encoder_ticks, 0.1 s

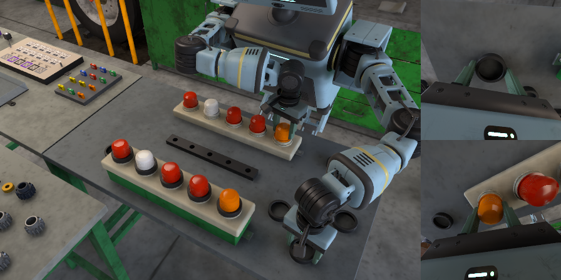R joints 129 -9 -90 100 -82 87 -63, 322 133 72, 0 1 -100, -15 -99 -1, 48. L joints 120 42 -93 67 90 -87 19, 631 351 16, 0 1 -100, -11 -99 -1, 63. Torso joints 362. Base. Camera 1087 436 816, -56 -44 -70, -58 81 -4
3511,1942,1025,3181,1111,3040,1333,48,3411,2525,992,2809,3077,1057,2261,63,362,0,0,2048

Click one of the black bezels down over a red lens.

3506,1941,1019,3182,1105,3036,1334,44,3412,2525,993,2809,3077,1057,2260,58,362,0,0,2048
